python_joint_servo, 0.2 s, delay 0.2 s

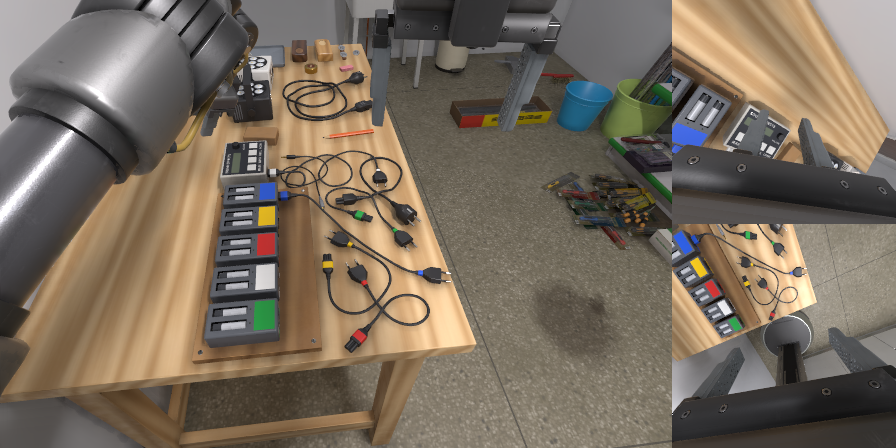R joints 159 0 -139 101 -28 60 -166, 452 -72 387, 0 0 -100, 0 -100 0, 110. L joints 108 -18 134 51 34 49 159, 743 309 184, 17 46 -87, 76 50 42, 40. Torso joints 697. Camera 130 6 573, 68 5 -73, 7 -100 0
right.servo_j([2.783, 0.003, -2.431, 1.764, -0.483, 1.051, -2.892])
right.gripper.move(0.110)
left.servo_j([1.891, -0.321, 2.330, 0.890, 0.588, 0.862, 2.775])
left.gripper.move(0.040)
torso.move(0.697)

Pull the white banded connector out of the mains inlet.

right.servo_j([2.784, 0.004, -2.431, 1.765, -0.483, 1.051, -2.891])
left.servo_j([1.758, -0.412, 2.319, 0.770, 0.548, 0.816, 2.703])
